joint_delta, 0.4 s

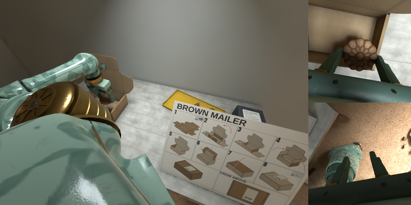R joints 96 71 -88 135 123 -109 99, 361 -281 183, 1 0 -100, 0 -100 0, 45. L joints 119 137 -107 118 106 -105 50, 169 604 124, 11 8 -99, 57 -82 0, 74. Torso joints 300. Base. Head 57 45. Camera 125 69 558, 39 60 -70, 84 -54 0

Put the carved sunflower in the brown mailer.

R499500500499499500499500 L510539534403505488398484
